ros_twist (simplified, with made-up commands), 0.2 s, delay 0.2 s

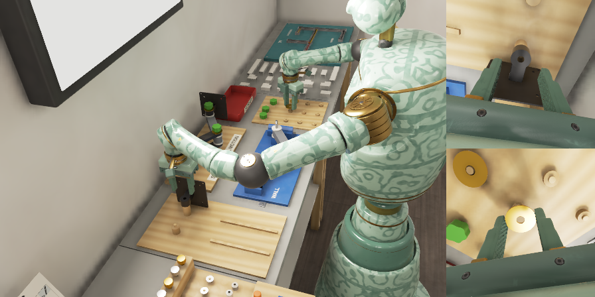R 448 -365 38, 0 0 -100, -87 50 0, 38. L 584 343 113, 0 -1 -100, 100 6 0, 50. Base. Camera -27 1202 1018, 38 -71 -59, -91 -41 -8

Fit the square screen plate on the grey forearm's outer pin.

right_twist: {linear: {x: -0.052, y: 0.187, z: 0.089}, angular: {x: 0.00, y: 0.00, z: 0.00}}
right_gripper: {position: 0.000}
left_twist: {linear: {x: -0.002, y: 0.000, z: -0.075}, angular: {x: 0.00, y: 0.00, z: 0.00}}
left_gripper: {position: 0.051}
cmd_vel: {linear: {x: 0.000, y: 0.000}, angular: {z: 0.00}}
